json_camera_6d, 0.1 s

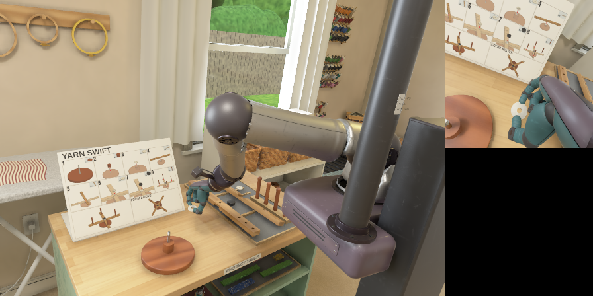R -104 212 1081, -33 92 20, -49 -35 80, 12, tips 17 27 107, 18 64 107, 6 44 64, -10 41 58, -22 41 52. Camera 1479, 9 -93 -35
{"arm": {"position": [-0.104, 0.212, 1.081], "rotation": [-0.807, -0.161, -0.569, -0.494, -0.346, 0.798], "gripper": 0.012, "thumb": [0.017, 0.027, 0.107], "index": [0.018, 0.064, 0.107], "middle": [0.006, 0.044, 0.064], "ring": [-0.010, 0.041, 0.058], "little": [-0.022, 0.041, 0.052]}}

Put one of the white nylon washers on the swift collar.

{"arm": {"position": [-0.136, 0.234, 1.035], "rotation": [-0.852, -0.194, -0.486, -0.401, -0.354, 0.845], "gripper": 0.000, "thumb": [0.017, 0.030, 0.105], "index": [0.018, 0.060, 0.107], "middle": [0.006, 0.045, 0.064], "ring": [-0.010, 0.042, 0.058], "little": [-0.021, 0.041, 0.052]}}
